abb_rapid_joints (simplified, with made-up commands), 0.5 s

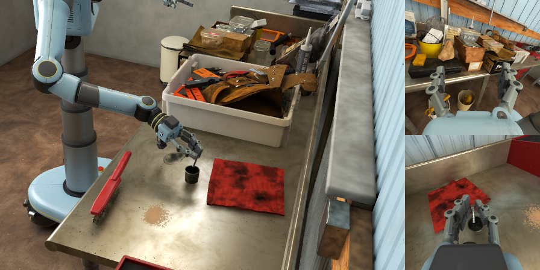R joints -10 53 87 -23 -38 93, 481 -696 109, 71 -63 -32, -68 -73 -9, 11. L joints 20 52 42 -44 86 -90, 500 538 185, 64 -76 -7, -74 -64 21, 104. Torso joints 535. Camera 335 -1836 931, 11 83 -55, 99 -8 8
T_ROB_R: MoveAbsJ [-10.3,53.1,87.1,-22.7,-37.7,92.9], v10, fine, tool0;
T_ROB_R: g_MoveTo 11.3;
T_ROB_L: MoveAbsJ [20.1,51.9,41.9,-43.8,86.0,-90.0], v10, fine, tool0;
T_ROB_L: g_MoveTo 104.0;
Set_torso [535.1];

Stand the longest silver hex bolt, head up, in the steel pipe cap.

T_ROB_R: MoveAbsJ [-7.4,49.1,80.1,-28.0,-32.2,94.5], v80, fine, tool0;
T_ROB_R: g_MoveTo 0.0;
T_ROB_L: MoveAbsJ [20.1,51.9,41.8,-43.8,86.1,-90.0], v10, fine, tool0;
